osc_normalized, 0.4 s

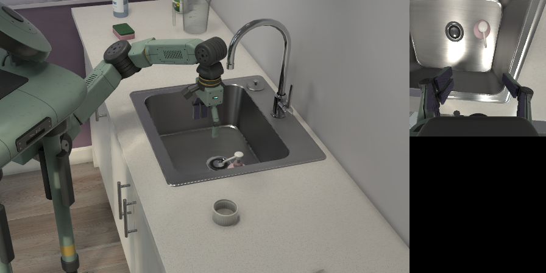R 497 -390 1003, 0 0 -100, -63 -78 0, 99. Camera -842 -1008 2005, 74 35 -58, 45 -89 4

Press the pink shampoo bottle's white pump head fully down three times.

[0.000, -0.001, -0.004, -0.003, -0.005, 0.005, -1.00]
